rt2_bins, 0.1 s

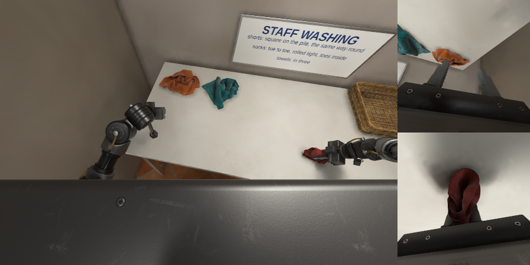R 378 -634 28, 17 32 -93, -94 34 -6, 16. L 528 197 226, 64 0 -77, 0 100 0, 60. Base. Head 0 63. Camera 113 0 818, 45 0 -89, 0 -100 0

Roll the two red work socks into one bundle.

0 128 128 128 128 128 128 184 128 128 128 128 128 128 116 128 128 128 128 128
